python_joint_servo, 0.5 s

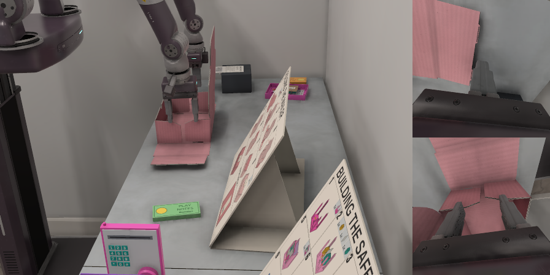R joints -7 45 39 73 21 22 -103, 472 -105 87, 1 14 -99, -100 0 -1, 64. L joints 16 75 -6 91 0 19 -17, 483 308 48, 1 0 -100, 1 100 0, 0. Torso joints 810. Base. Camera 646 -1506 666, -7 91 -42, 100 5 -5
right.servo_j([-0.125, 0.787, 0.688, 1.268, 0.375, 0.389, -1.790])
right.gripper.move(0.064)
left.servo_j([0.275, 1.312, -0.100, 1.594, 0.006, 0.326, -0.296])
left.gripper.move(0.000)
torso.move(0.810)
base.move(0.000, 0.000, 0.000)

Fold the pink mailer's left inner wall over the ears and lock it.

right.servo_j([-0.125, 0.802, 0.689, 1.259, 0.378, 0.388, -1.793])
left.servo_j([0.290, 1.387, -0.093, 1.521, 0.099, 0.332, -0.390])
